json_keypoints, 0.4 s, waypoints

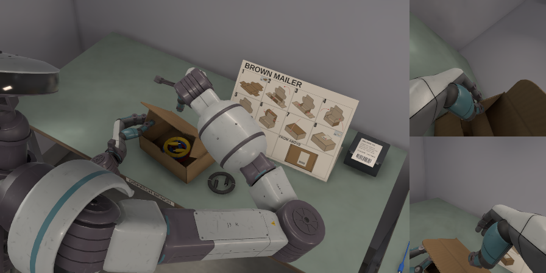R 685 -14 1074, 9 32 -94, 97 18 16, 56, tips 22 20 153, 30 96 154, 6 96 155. L 664 127 909, 90 -43 -4, -43 -90 6, 0, tips 24 -47 153, 32 -64 153, 6 -66 154. Base. Camera -244 -621 2053, 60 34 -72, 53 -85 3
{"right": {"points": [673.9, -52.5, 1187.1, 648.4, -21.4, 1067.8, 722.2, -7.6, 1079.9], "thumb": [21.7, 19.7, 153.1], "index": [30.1, 96.2, 154.3], "middle": [5.9, 96.2, 154.8]}, "left": {"points": [555.9, 178.6, 913.9, 659.8, 117.9, 909.1, 668.3, 135.9, 908.0], "thumb": [24.3, -47.5, 153.1], "index": [32.4, -64.0, 153.2], "middle": [6.1, -66.5, 154.5]}, "base": [0.0, 0.0, 0.000]}

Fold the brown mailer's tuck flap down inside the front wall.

{"right": {"points": [678.4, -9.3, 1184.6, 650.2, 13.5, 1064.1, 723.4, 31.1, 1074.2], "thumb": [21.2, 19.2, 153.3], "middle": [5.9, 95.4, 154.7]}, "left": {"points": [556.8, 179.3, 913.0, 660.3, 118.0, 907.9, 668.9, 135.9, 906.6], "thumb": [28.3, -85.4, 134.1], "index": [28.8, -46.0, 144.2], "middle": [7.1, -50.8, 145.6]}, "base": [-0.1, 0.1, 0.000]}
